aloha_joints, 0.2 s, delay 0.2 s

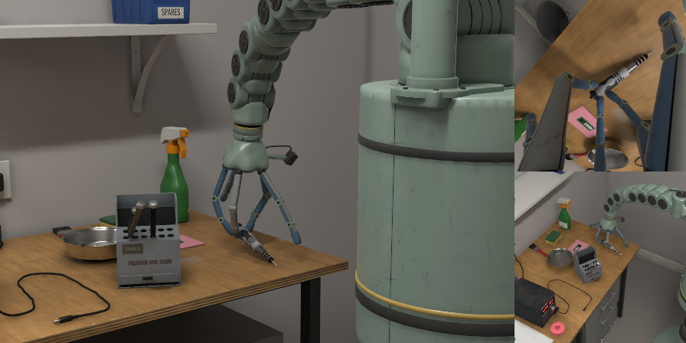R joints 1 32 7 6 3 18 -105, 662 -120 47, 13 -1 -99, 4 100 0, 22, tips 0 -16 192, 130 -42 172, 10 14 191, -10 14 191, -134 -44 169. Torso joints 257. Camera -700 899 494, 78 -60 -19, -62 -79 0
[0.015, 0.553, 0.125, 0.107, 0.060, 0.309, -1.831, 0.12, 0.000, -0.016, 0.192, 0.130, -0.042, 0.172, 0.010, 0.014, 0.191, -0.010, 0.014, 0.191, -0.134, -0.044, 0.169, 0.257]

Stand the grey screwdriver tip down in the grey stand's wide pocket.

[0.011, 0.482, 0.138, 0.166, -0.027, 0.325, -1.805, 0.03, 0.000, -0.012, 0.190, 0.130, -0.042, 0.172, 0.009, 0.013, 0.190, -0.008, 0.012, 0.191, -0.135, -0.043, 0.169, 0.257]
